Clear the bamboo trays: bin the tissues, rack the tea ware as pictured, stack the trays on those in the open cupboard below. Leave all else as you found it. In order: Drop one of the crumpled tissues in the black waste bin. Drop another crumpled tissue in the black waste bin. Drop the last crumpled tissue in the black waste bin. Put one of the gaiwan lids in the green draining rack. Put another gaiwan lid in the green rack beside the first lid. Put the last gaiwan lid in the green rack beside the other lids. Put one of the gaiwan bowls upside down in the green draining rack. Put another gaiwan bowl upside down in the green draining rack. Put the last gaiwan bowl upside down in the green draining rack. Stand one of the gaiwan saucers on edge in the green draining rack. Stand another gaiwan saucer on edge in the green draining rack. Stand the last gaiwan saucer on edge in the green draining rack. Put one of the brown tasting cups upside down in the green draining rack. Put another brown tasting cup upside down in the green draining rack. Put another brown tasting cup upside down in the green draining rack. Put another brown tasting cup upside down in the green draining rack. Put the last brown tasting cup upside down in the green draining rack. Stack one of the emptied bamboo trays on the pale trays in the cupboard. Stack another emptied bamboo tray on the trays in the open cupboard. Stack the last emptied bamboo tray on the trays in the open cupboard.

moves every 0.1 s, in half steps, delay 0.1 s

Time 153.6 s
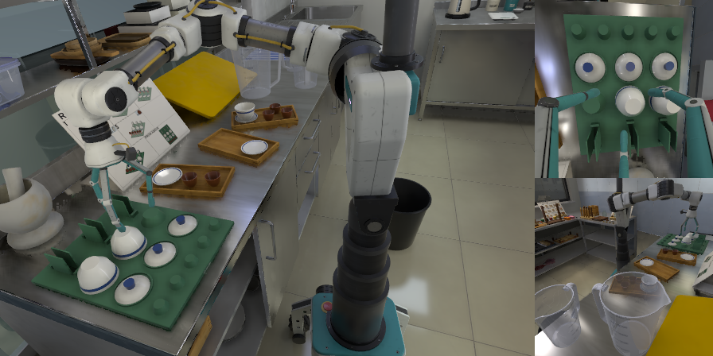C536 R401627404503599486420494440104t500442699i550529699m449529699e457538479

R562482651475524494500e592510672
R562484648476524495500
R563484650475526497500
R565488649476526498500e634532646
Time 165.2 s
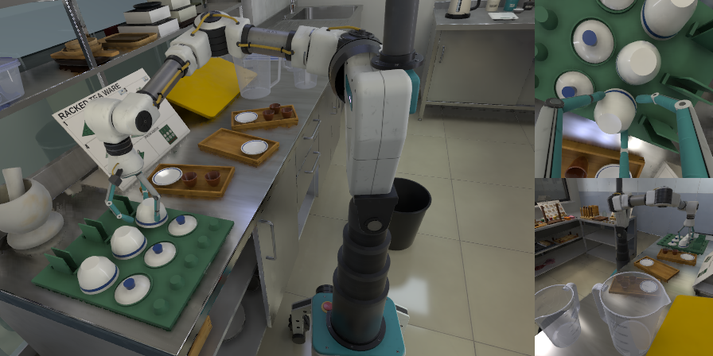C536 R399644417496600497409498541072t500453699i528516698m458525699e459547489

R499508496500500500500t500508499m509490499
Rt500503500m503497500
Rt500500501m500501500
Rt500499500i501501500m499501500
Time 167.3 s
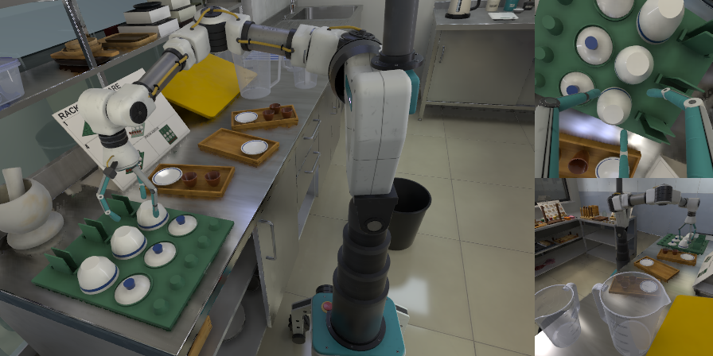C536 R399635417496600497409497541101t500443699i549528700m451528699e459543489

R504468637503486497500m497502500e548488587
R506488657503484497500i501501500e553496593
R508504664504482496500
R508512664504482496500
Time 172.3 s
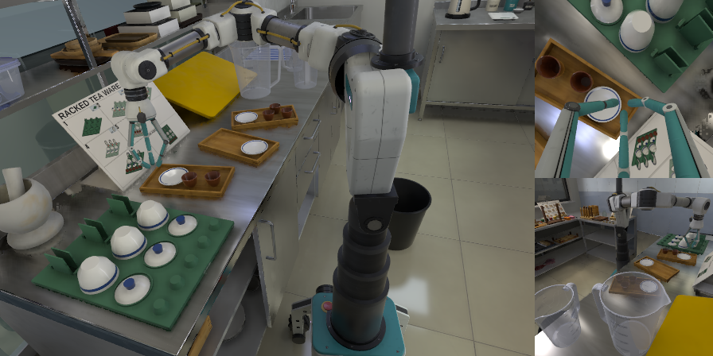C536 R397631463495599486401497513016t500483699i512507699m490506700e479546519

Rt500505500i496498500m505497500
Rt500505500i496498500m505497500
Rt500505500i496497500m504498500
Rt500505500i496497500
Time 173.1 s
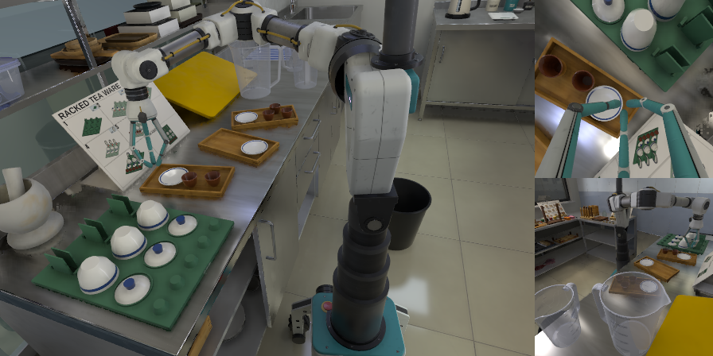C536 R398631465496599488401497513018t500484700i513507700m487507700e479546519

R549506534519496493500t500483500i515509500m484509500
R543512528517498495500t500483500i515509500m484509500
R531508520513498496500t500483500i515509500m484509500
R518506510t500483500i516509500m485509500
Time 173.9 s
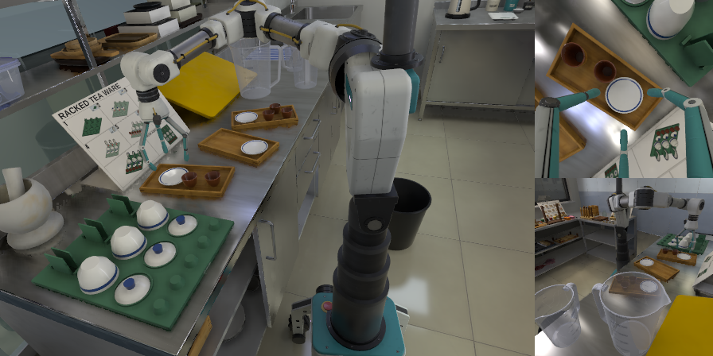C536 R407633472500600500401500511107t500440700i552530700m448530700e482545522

Rt500501500i500500499m500500499
R500516497t500504500i495497500m505497500
R500538497t500501500i500500499m501499500
R500562497i501500500e493524498
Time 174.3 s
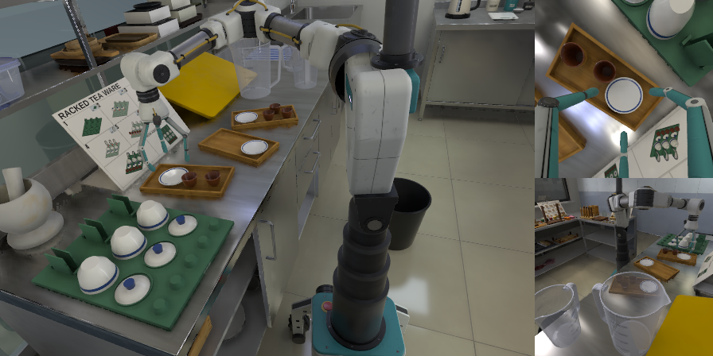C536 R407634472500600500401500511107t500440700i551530700m448530699e482545522

R500570497t500499500i502501500
R501564499
R503554497
R503536497
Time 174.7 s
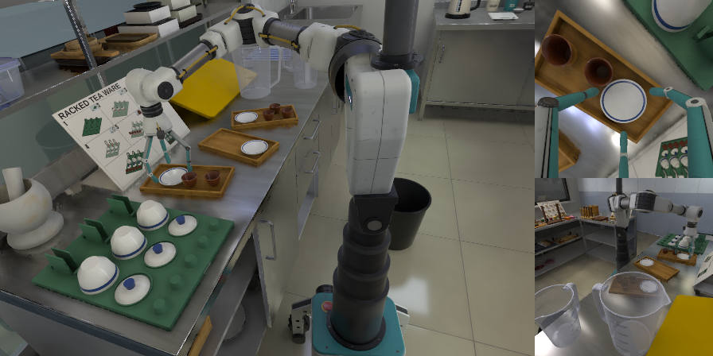C536 R406645472500600500401500511109t500439700i553531700m447530699e481549521

Rt500501500i499499500m502499500
Rt500507500i494496500m507496500
R503498497500498500500t500511500i490494500m510494500
Rt500501500i497499500m503499500
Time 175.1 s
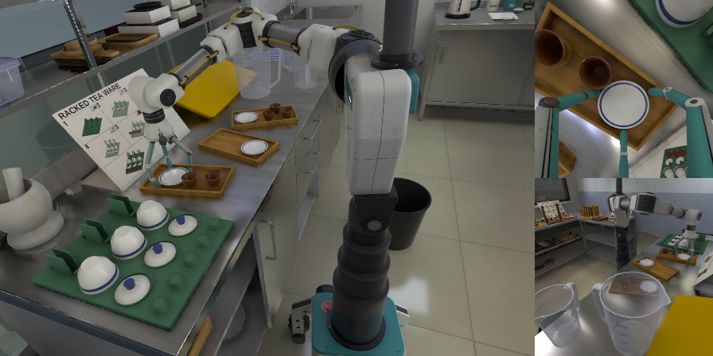C536 R406649472500600500401500511101t500443700i550529699m451528699e480551521

R501498499500496500500t500504500i493496500m507497500
R501498499t500508499i488492499m512493499
Rt500511499i485491499m514492499
R503498497500498500500i486492499
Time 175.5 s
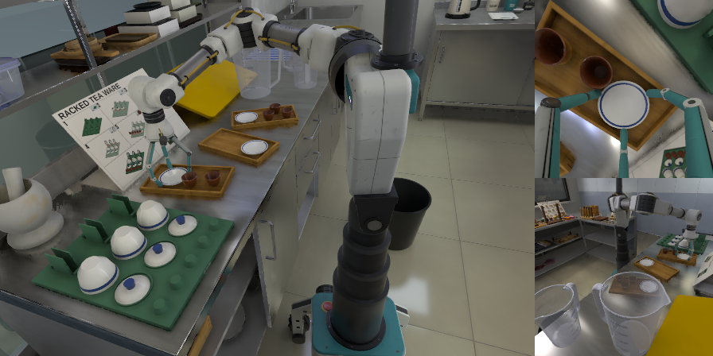C536 R406649472500600500400500509094t500446699i547527699m455526699e480551521

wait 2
R501498499
Rt500512499i484490498m516491498
R501494499i483489498m517491498
R501490499
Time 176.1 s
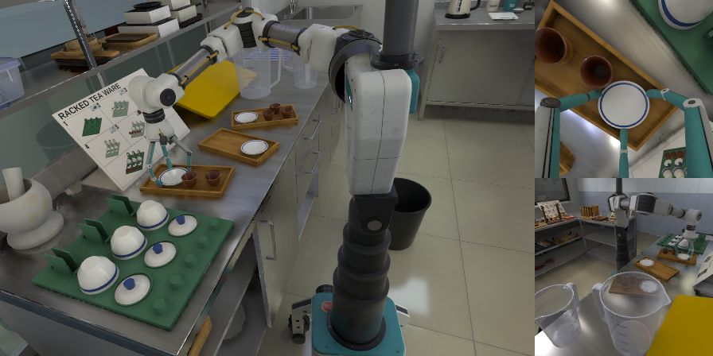C536 R406649472500600500400500508093t500446699i547527699m455526699e480552521

R501486499
R504488499t500512500i486492499m514492499
R503488497t500513499i484491498m515491498
Rt500514499i482490498m517490498
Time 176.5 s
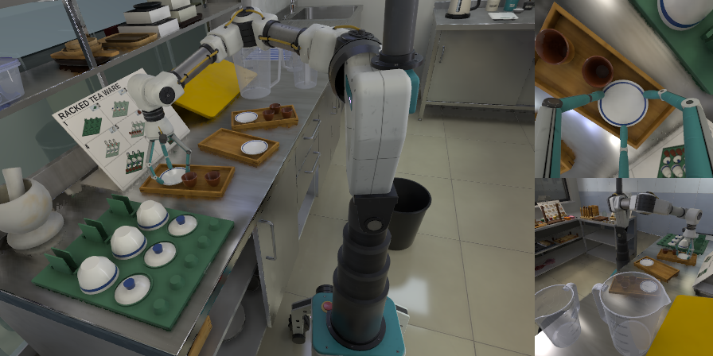C536 R406647472500600500400500508083t500452699i542524699m460523699e480551522

hold
hold
R501500499
R501502499
Rt500507499i489494499m510494499
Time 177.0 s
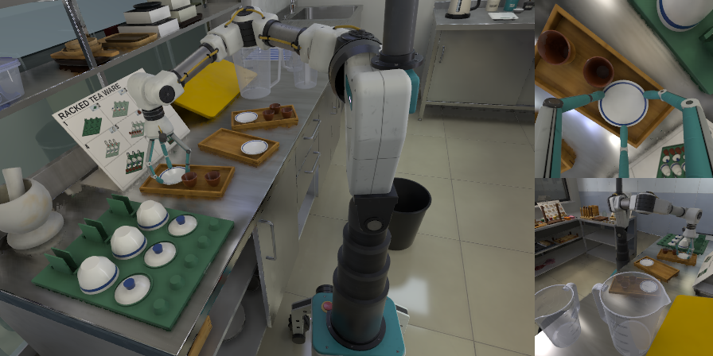C536 R406647472500600500400500508083t500452699i542524699m460523699e481551522

Rt500496500i501501500m497501500
R501498499t500488500i510505500m488506500
Rt500487500i512506500m487508500
Rt500491500
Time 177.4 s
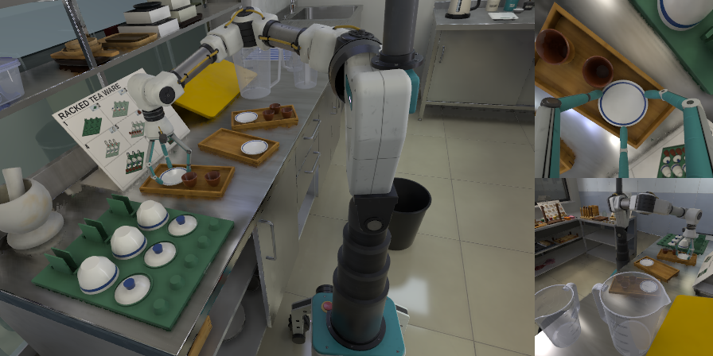C536 R406647472500600500400500508097t500444699i547527699m453527700e480551522

Ri503502500m497502500
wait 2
R501504499500502500500
R501510499500504500500
R502510496
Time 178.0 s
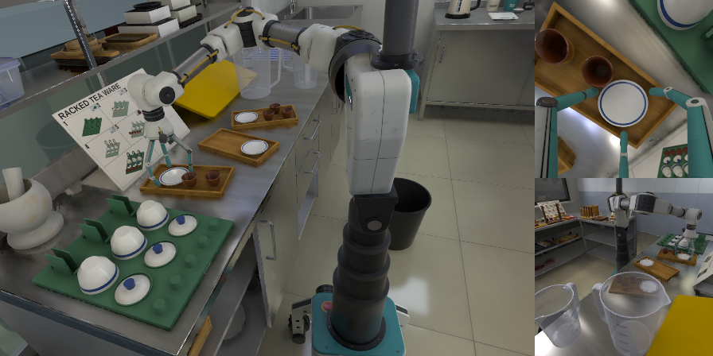C536 R406648472500600500400500509109t500439699i553530699m447530700e480551522

R502506496t500504500i497498500m502499500
Rt500509500i492496500m507496500
Rt500502500i498499500m501499500
R501498499500498500500t500505500i493496500m507496500
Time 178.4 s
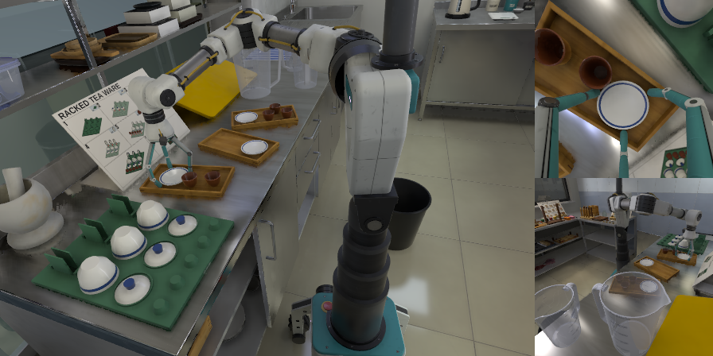C536 R406649472500600500401500510099t500444699i548528699m451528699e480552521

Rt500508500i489494500m511494500
R501496499500496500500t500514500i484490499m517491499
Rt500513499m514492499
hold
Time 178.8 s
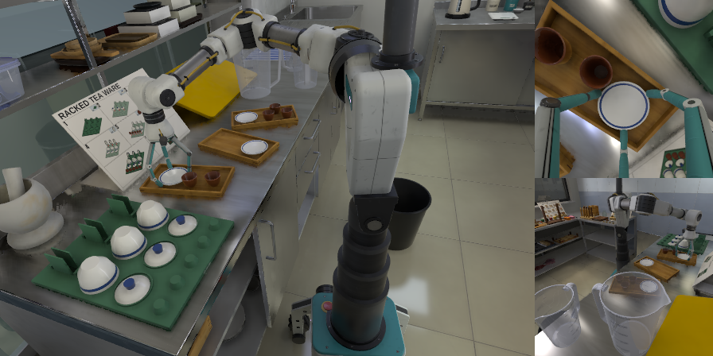C536 R406649472500600500400500509094t500446699i546527699m454527700e480552521

Rt500511499
Ri485490499
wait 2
Rt500513499i483488498m516490498
R503496497501500501500t500514499i482488498m517490498
R503494497
R503490497
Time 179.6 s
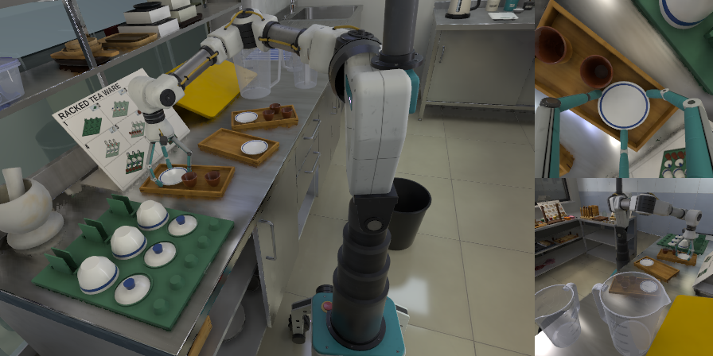C536 R406649472500600500400500508094t500447699i546527699m455527700e480552521

R503484497
R503480497
R503482497
hold
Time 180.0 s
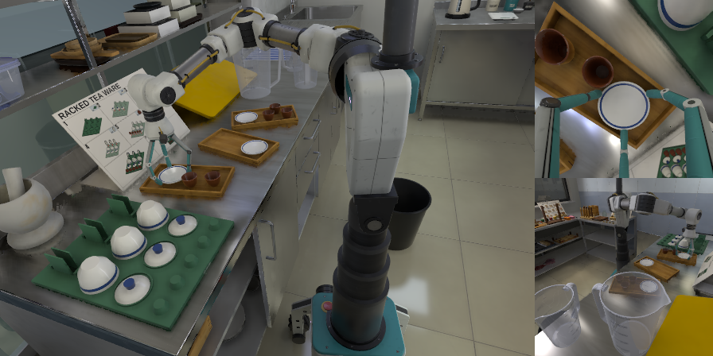C536 R406647472500600500400500508094t500447699i546527699m455527700e481551522

hold
hold
R501474499e503484500
R499450496497500500500
R491422479490498504500
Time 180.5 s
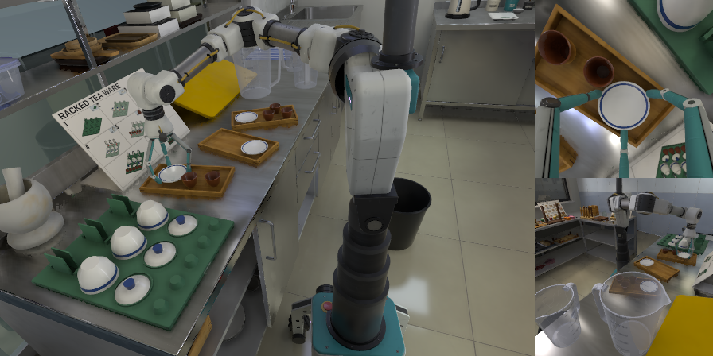C536 R407646472500600500400500508094t500447699i546527699m455527700e481551522

R478412457480494505500
R461418424466486511500
R444430396452482516500e490510493
R435444377443480521500e486524491
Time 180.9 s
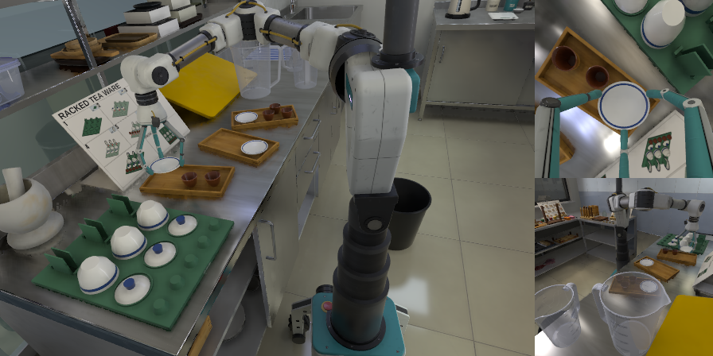C536 R403633466497600491400498505093t500447699i546527699m455527700e482546522

R431452370439482523500e480538488
R429460368439484523500e475550482
R429466365437486524500e475556480
R428472364439490526500
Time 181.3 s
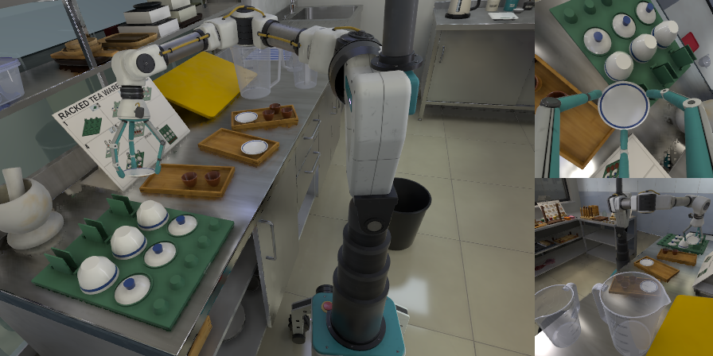C536 R391625443489590458401486497093t500447699i546527699m455527700e478551520

R429478363437494527500
R428488361437498524500
R427496360436502525500e466610450
R427500360436506525500e465616437
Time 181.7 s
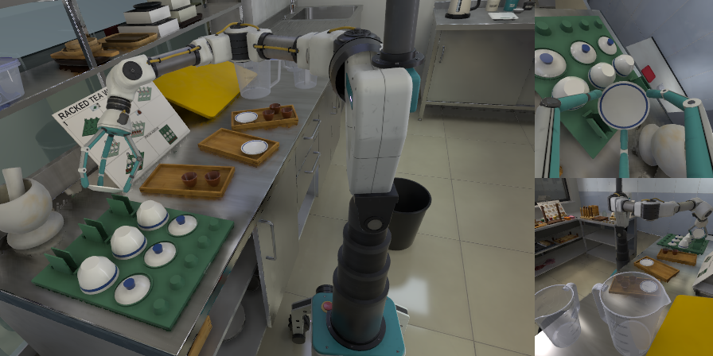C536 R378619418481568429404472499093t500447699i546527699m455527700e473562514

R431504358437508524500e468626423
R435508368443510521500e474628412
R443514383449512519500e479624406
R458512410460510513500
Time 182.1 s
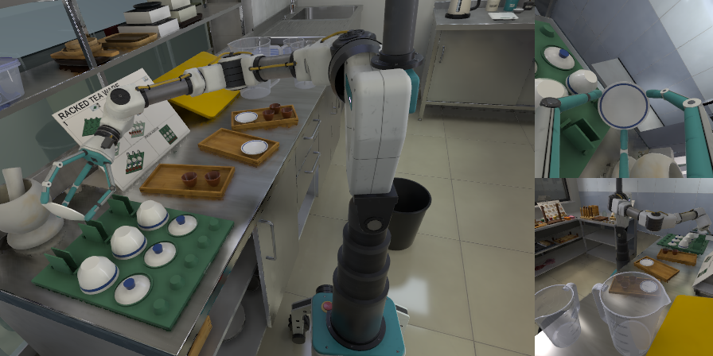C536 R365617394472536411408462513093t500447699i546527699m455527700e467581502

R473508437471508511500
R487502466
hold
R502498496497502500500
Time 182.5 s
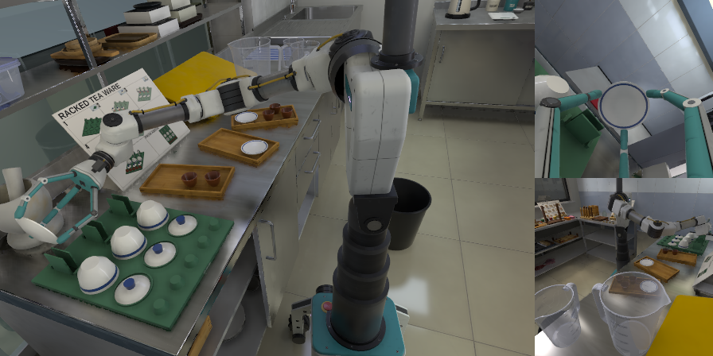C536 R359618381466517407412460525093t500447699i546527699m455527700e465595490

hold
hold
hold
hold
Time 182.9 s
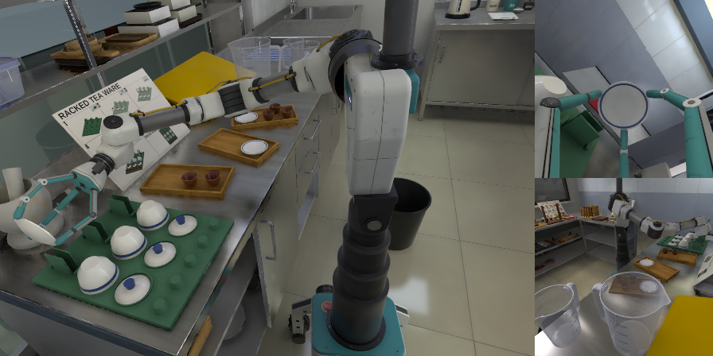C536 R359618381465516408412460526093t500447699i546527699m455527700e465595490

R506516497497500503500i482487498
R509534497496498504500
R510546499494498506500
R507542502
R507538502497500503500
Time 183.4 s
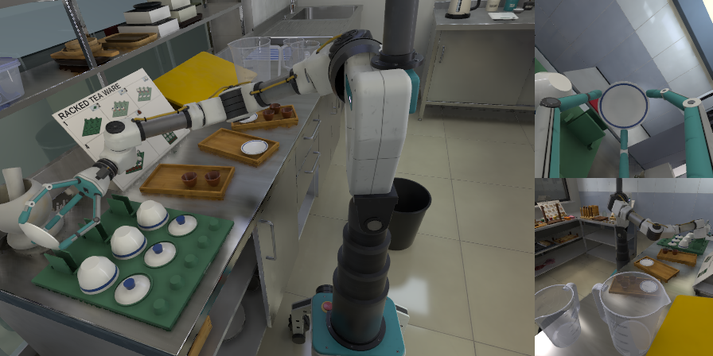C536 R359622381466513407413459527093t500447699i546527699m455527700e467600488

R506536503
R506532500500500500500
R503526500503500497500t500511500i486490499m512492499
R501520499507500496500t500504500i495497500m504497500e493490496
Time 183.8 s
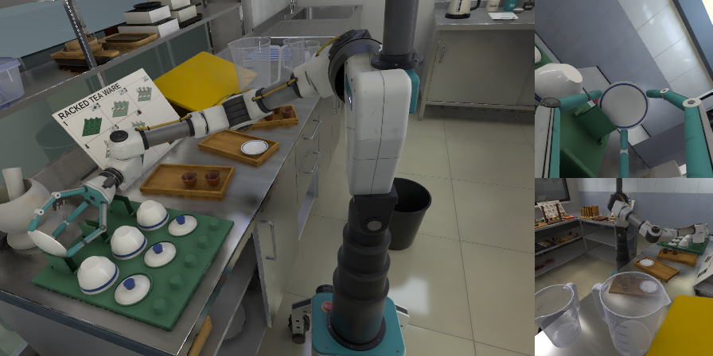C536 R360629382466512407413459527093t500447699i546527699m455527700e468605486

R502516496510500496500t500499500i501500500m499500500e489480500
R500512494516500496500t500499500i501501500m499501500e486472503
R500510492516500496500t500498500i501501500m498501500e486472503
R502504493513500496500t500498500i502501500m498501500e489478500
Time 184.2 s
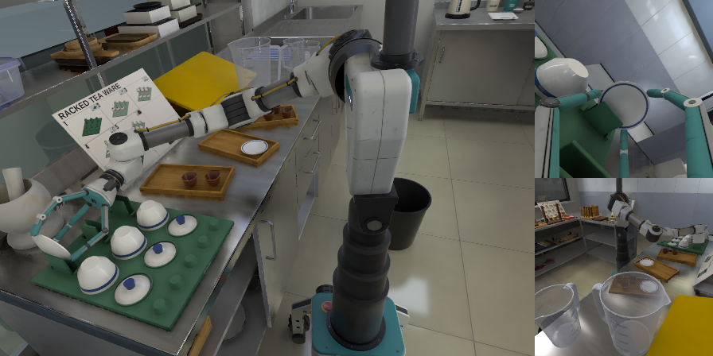C536 R360633382466517407412459525097t500445699i548528699m453527700e467603486

R502500496t500494500i505503500m495503500
Rt500491500i508504500m490506500
Rm490506500
hold
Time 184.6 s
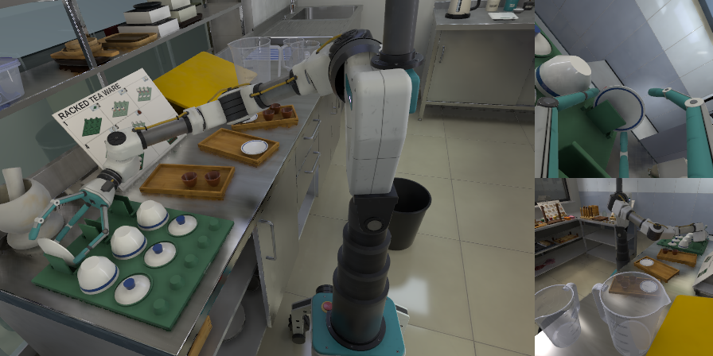C536 R360634381466522408411460523110t500438699i552531700m447531700e466600487

Rm499500500
Rm502499500
Rm503498500
R504488504
R508470514
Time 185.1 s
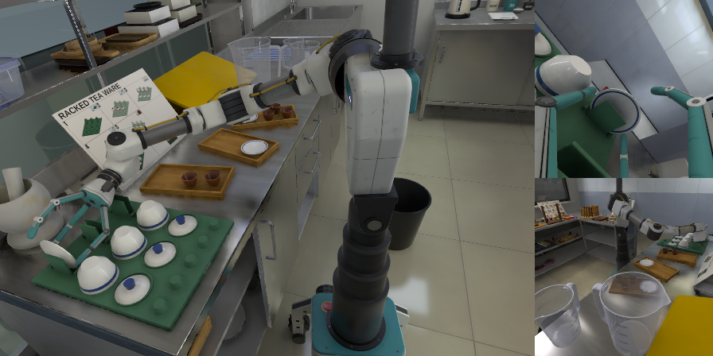C536 R360634381466522409411460523118t500435699i556532699m443533700e466600487

R511448523
R511432523
R509424519
R508420511e498456532
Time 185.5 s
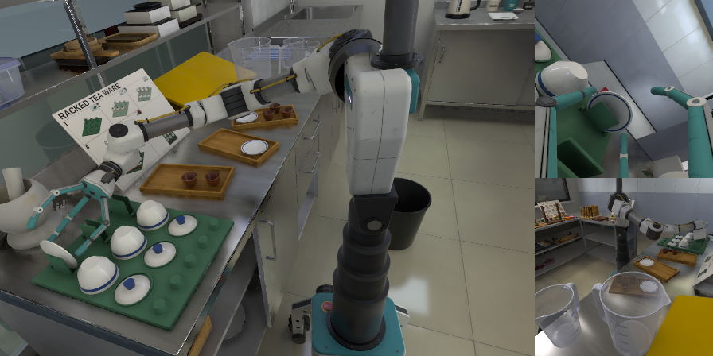C536 R361628385466522409411460523117t500435699i556532699m444533700e467597492

R517428517503498500500t500503500i497499500m502499500e501452538
R533446535510494499500t500508500i491495500m508495500
R555466561518488496500t500503500i498499500m502499500
R577484587527482496500t500499500i502501500
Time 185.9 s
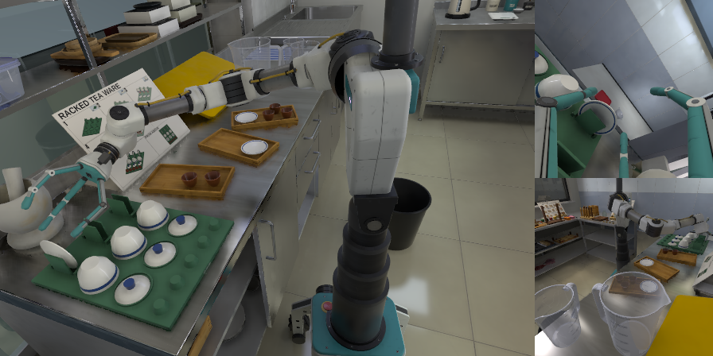C536 R363616388467524409411459522111t500438699i553531699m446531700e467589499

R595496603533478496500m497502500
R604502611535476497500e552444586
R606506611538476497500e555442580
R606504611538478494500e558442575
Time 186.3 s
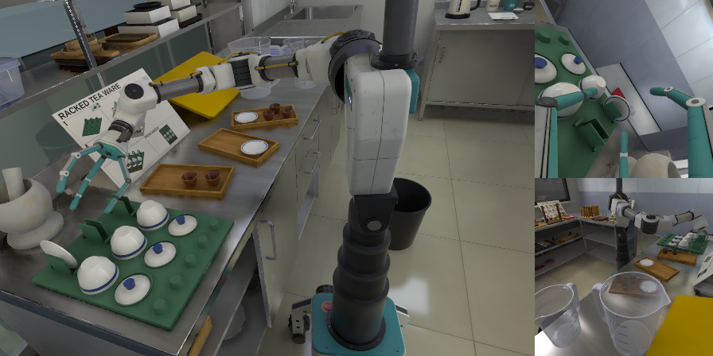C536 R378616404477539411409459505112t500437699i554532699m446531700e475580513

R605506610538480494500e559446568
R606506611538482494500
R607508608538484494500
R608508610538486494500
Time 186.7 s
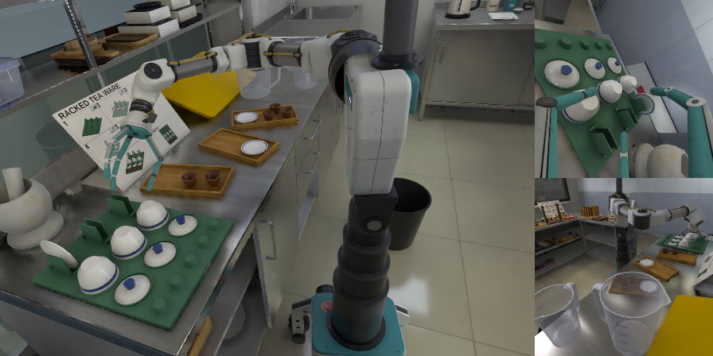C536 R396619424488558420408462487112t500437699i554532699m446531700e485570526

R608510607540490492500
R607508608538492494500
R608510607538494494500e584468547
R608512607538494494500
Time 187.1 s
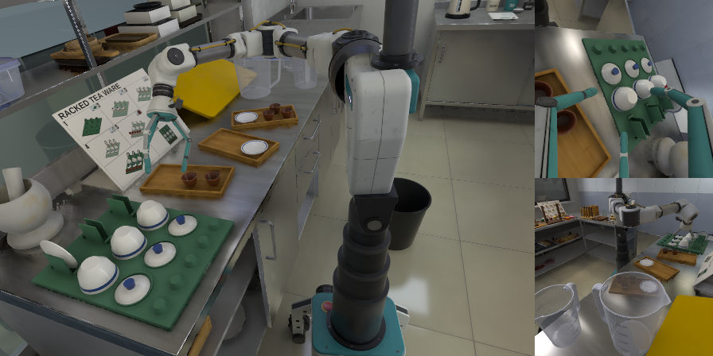C536 R414622443494575434408469474113t500437699i554532699m446531700e499565536

R608512607538496494500
R608514607538500494500
R608514607538502494500
R609514606538504494500
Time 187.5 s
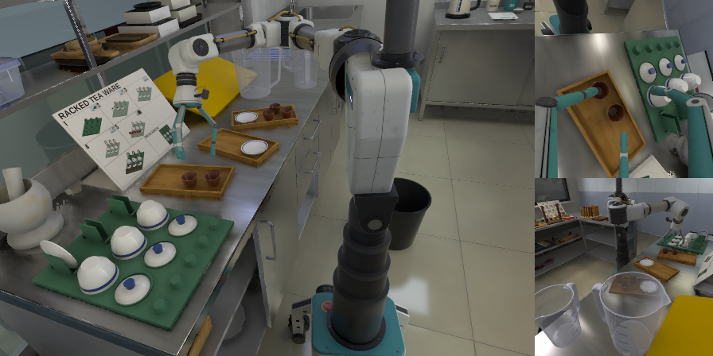C536 R432625463497587451408478467113t500437699i554532699m446531700e514561543

R608514604538506494500
R608514604538508494500
R608516604538510494500
R608518604538512494500
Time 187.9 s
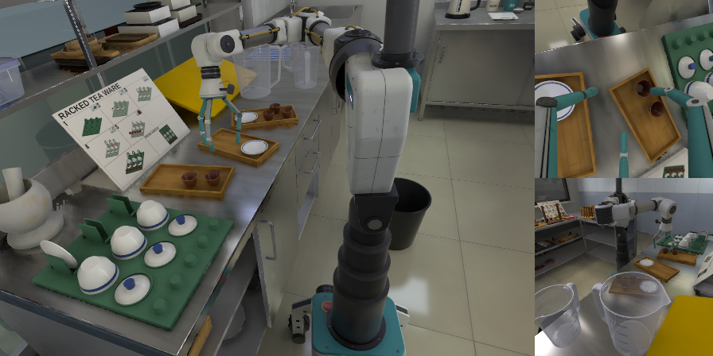C536 R450628483498596471407488466113t500437699i554532699m446531700e531560548

R602518598535512497500
R591516590533512496500
R573512571526510498500
R553506549520508498500
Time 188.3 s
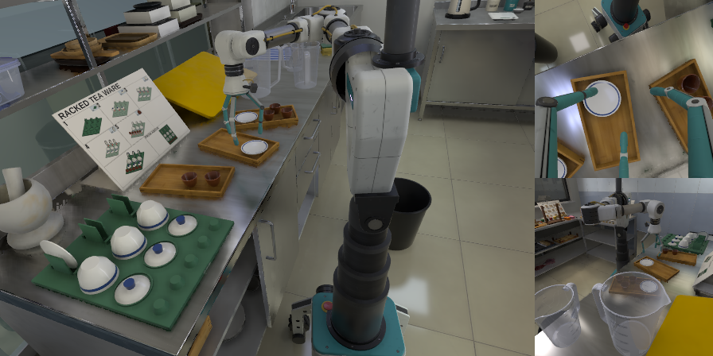C536 R467632501499600491404496471113t500437699i554532699m446531700e549560549

R532504528
R517500512507502499500
hold
hold
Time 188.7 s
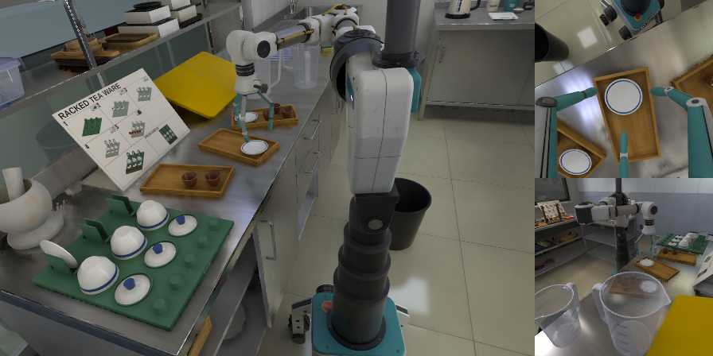C536 R474633509500600499403499475113t500437699i554532699m446531700e557560549

hold
R499520499t500501500i499499500
R496544498500498500500t500506500i493496500m506496500
R496566498500496500500t500502500i498499500m501499500
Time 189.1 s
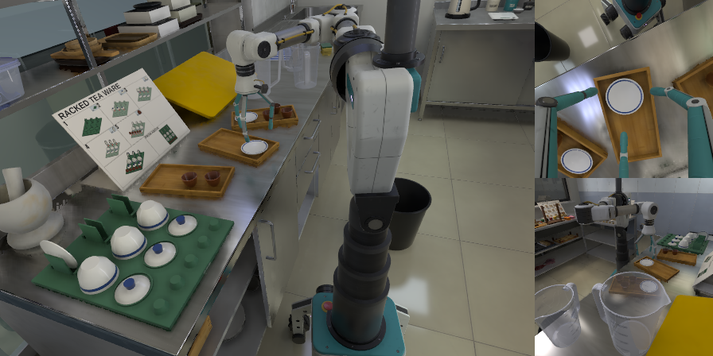C536 R474634509500600500403500475112t500437699i554532699m446531700e557560549

R497570497
R500564497
R501552499
R501532499
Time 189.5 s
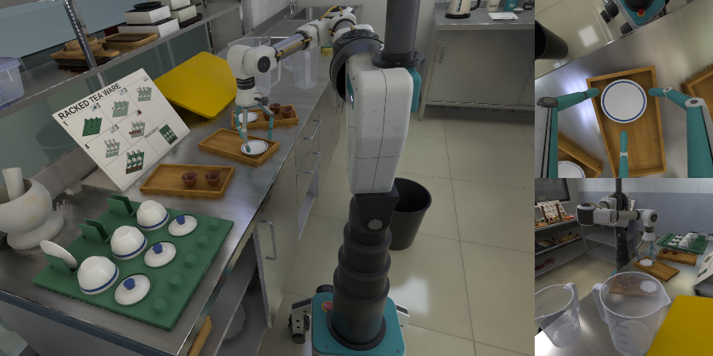C536 R473645509500600500404500473108t500440699i552530699m448530700e555561549

Rt500504500i498498500m502499500
Rt500509500i493496500m507496500
Rt500502500i499499500m501500500
R503498497500502500500t500505500i493496500m507496500
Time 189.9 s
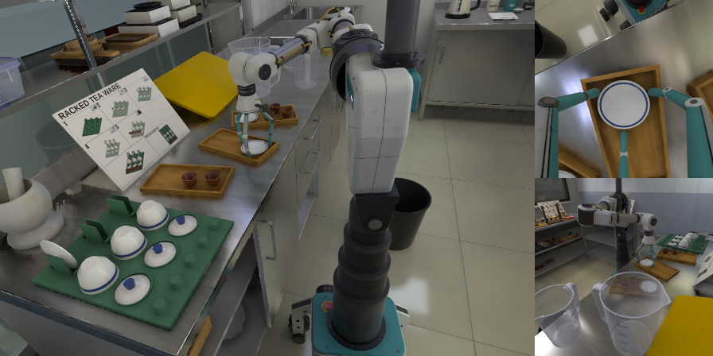C536 R473649509500600500404500473102t500444699i550529699m450529700e554562549

Rt500508500i488493500m511494500
R503498497500504500500t500513500i483490499m516491499
Rt500512499i485491499
hold
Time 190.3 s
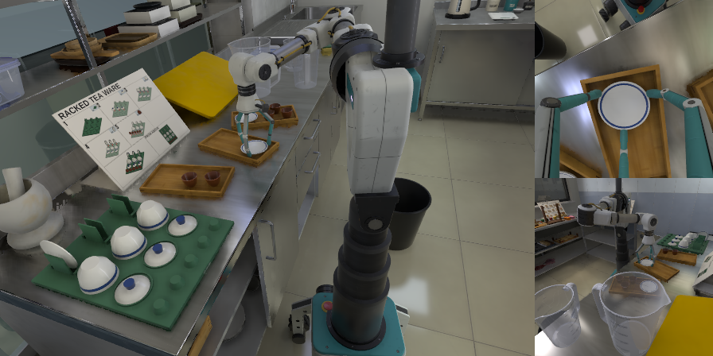C536 R473650509500600500403500474094t500447699i547528700m454526700e554562549

R500498497i486490499
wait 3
Rt500508500i489492499m509495499
R501498499501502499500t500503500i496497500m503498500
Rt500499500i501500500m499500500
Rt500499500i501501500m499501500
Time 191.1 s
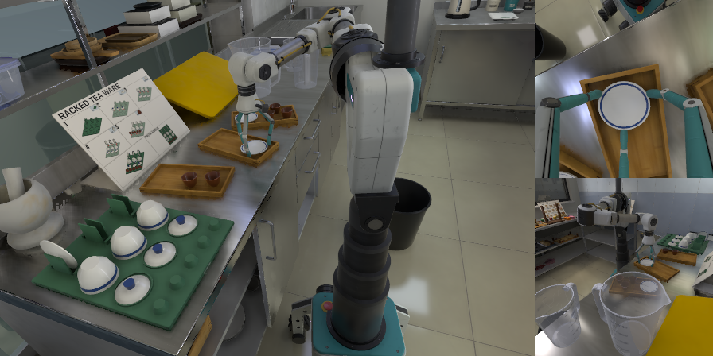C536 R473650509500600500403500475094t500447699i547528700m454527700e554562549

R503496497500504500500t500498500i501501500m498501500
Rt500498500i502501500m498501500
Rt500494500i505503500m495503500
R500498497t500504500i498498500m502498500
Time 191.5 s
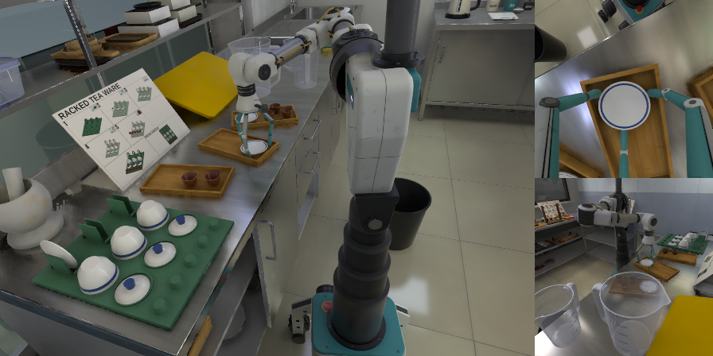C536 R473649509500600500403500477099t500444699i549529700m452528700e554562549

R500498497501498501500i496497500m504497500
Rt500506500i491494500m504498500
Rt500500501i500499500m500500499
R503498497500498500500t500505500i495497500m505497500
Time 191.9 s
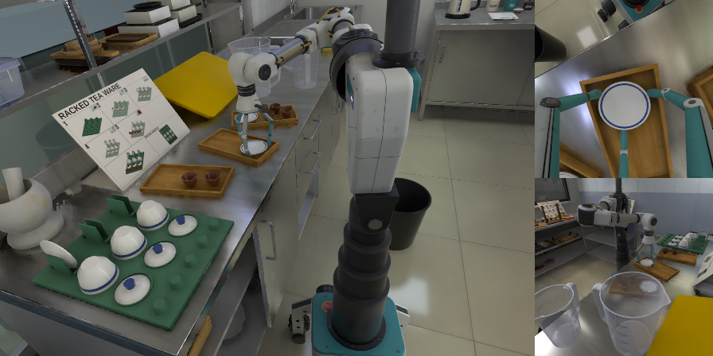C536 R473649509500600500403500476096t500446699i548528700m453527700e554562549

Rt500510499i490494499m512493499
R501498499500496500500t500514499i485491499m516491499
Rt500512499
Rm515491499
